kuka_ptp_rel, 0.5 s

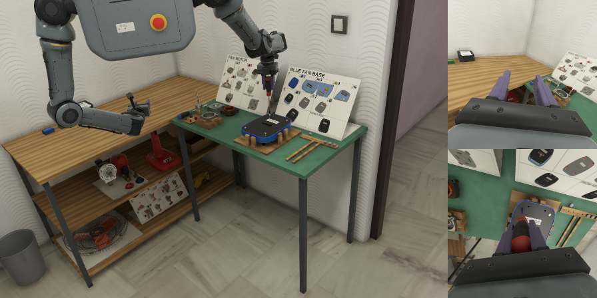R joints 28 27 16 45 -60 -73 -118, 506 -510 234, -1 1 -100, -51 -86 0, 30. L joints -5 18 -55 80 52 9 -155, 458 118 272, 99 -8 -6, -8 -100 0, 50. Torso joints 746. Base. Camera -1214 -107 933, 86 -7 -51, -14 -98 -11

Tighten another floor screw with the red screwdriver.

R: PTP_REL {A1 -3.89, A2 -7.23, A3 10.34, A4 8.40, A5 16.92, A6 -8.87, A7 30.37}
R: GRIP(0.3)
L: PTP_REL {A1 0.00, A2 0.03, A3 -0.01, A4 0.16, A5 0.00, A6 -0.09, A7 -0.08}
